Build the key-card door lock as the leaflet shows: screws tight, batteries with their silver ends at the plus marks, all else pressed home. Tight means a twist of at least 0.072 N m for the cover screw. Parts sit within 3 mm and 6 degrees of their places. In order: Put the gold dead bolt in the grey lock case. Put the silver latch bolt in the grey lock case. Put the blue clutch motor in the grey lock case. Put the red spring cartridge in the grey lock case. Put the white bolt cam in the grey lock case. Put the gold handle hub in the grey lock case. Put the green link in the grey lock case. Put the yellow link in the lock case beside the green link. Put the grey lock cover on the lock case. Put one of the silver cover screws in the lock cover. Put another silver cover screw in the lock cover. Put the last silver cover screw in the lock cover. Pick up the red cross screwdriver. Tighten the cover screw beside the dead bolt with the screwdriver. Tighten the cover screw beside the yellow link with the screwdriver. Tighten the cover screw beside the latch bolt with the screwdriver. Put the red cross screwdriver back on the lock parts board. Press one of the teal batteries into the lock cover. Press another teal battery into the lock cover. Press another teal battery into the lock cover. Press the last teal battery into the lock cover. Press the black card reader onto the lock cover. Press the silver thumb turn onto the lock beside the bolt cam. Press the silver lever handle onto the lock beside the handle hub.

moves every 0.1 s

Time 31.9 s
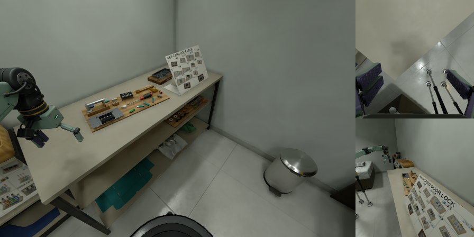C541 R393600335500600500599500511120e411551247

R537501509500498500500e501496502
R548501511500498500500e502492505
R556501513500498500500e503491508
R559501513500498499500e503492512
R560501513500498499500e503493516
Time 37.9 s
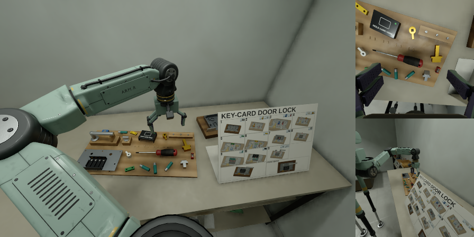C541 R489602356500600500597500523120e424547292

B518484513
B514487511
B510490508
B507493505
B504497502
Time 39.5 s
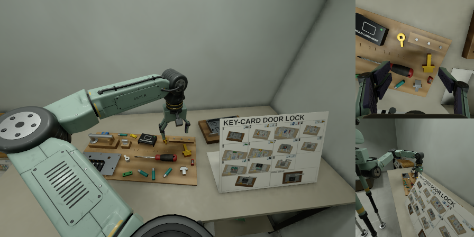C541 R498613356500600500597500523089e428551300

R531538501500500500460
R524531501500500500460
R514523500501500500460
R506515500501500500466
R502507500
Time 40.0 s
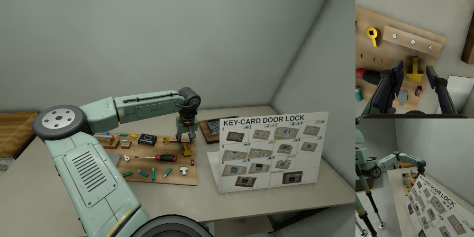C541 R509629357499600500597501523043e433557308

R501502501500500499500
R500500500
hold
hold
hold
R500503500
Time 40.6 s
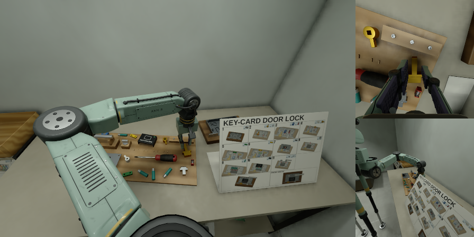C541 R509629357500600500597500523028e433558308

R499507500
R499512500e501502501
R499515500
R500513500
R500510500
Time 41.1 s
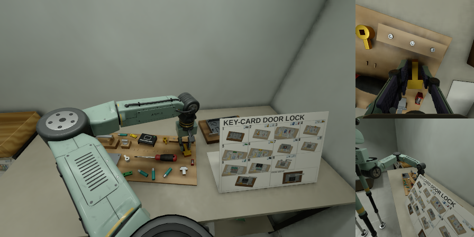C541 R509635357500600500597500523028e433560309

hold
R500501500500499500473
R500500500
hold
hold
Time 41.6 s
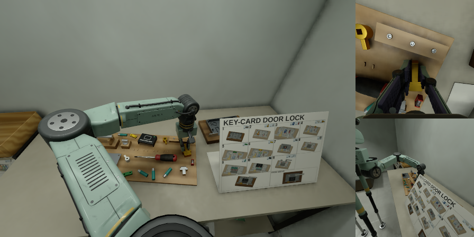C541 R509636357500600500597500524014e433560309

hold
hold
hold
hold
R500499500
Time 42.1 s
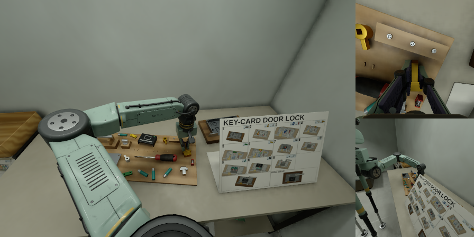C541 R509636357500600500597500524013e433560309

R500494500
R501485501
R506473507
R514466515
R527471528500501500500e529487523
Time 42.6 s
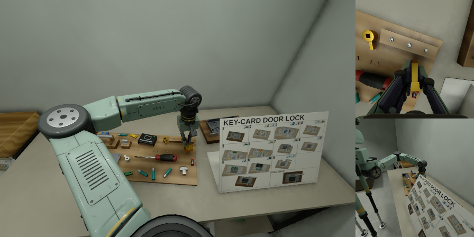C541 R512626360500600500597500524013e436557311

R539481538500502500500e542492533
R548488539e549498536
R554490535501501500500e553501534
R557490529501501500500e555500529
R559491524501502500500e557501525
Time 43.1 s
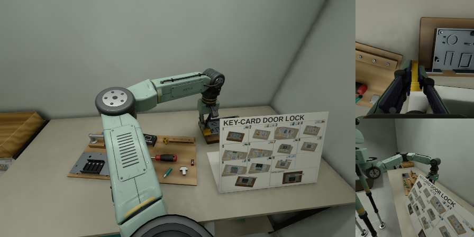C541 R537618378500600499598500522013e462555328

R554497518e551503519
R546503512e543505514
R528510506e525507508
R511512502e508507503
R502510501e500505501
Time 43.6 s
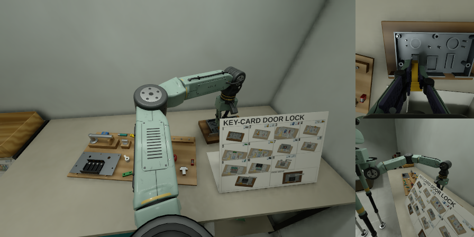C541 R556620383499600500598501520013e480558334

hold
hold
hold
R499501500499501500500
R499503499
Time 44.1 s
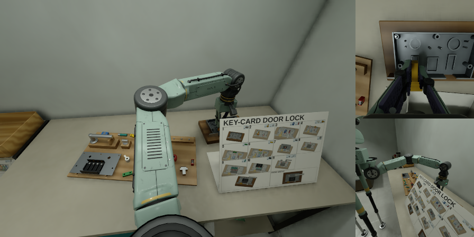C541 R556622384500600499598500519013e480559335

R500505499498501499500
R500505499
R500506500
R500507500
R500510500
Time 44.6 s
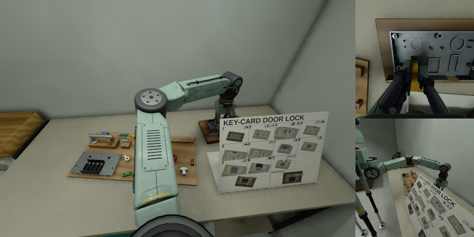C541 R556626383501600498598500519013e480561335

R500511500
R500511500
R500508500
R500504500
R500501500
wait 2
